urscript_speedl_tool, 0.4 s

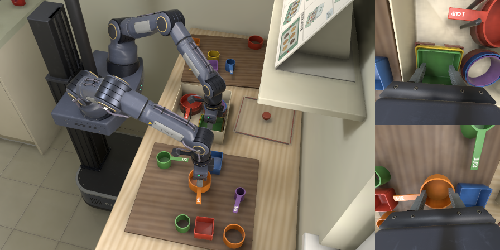R 47 1078 665, 0 100 0, 7 0 100, 56. L 102 1100 943, 0 100 0, 22 0 98, 58. Base. Camera 1143, 0 76 65, 100 0 0

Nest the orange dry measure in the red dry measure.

speedl(in_tool([0.004, 0.018, -0.110, 0.00, 0.00, 0.01]), a=5) # right
rq_move(117) # right
speedl(in_tool([0.000, 0.002, -0.080, 0.00, -0.01, 0.00]), a=5) # left
rq_move(120) # left
set_base([0.000, 0.000, 0.000])
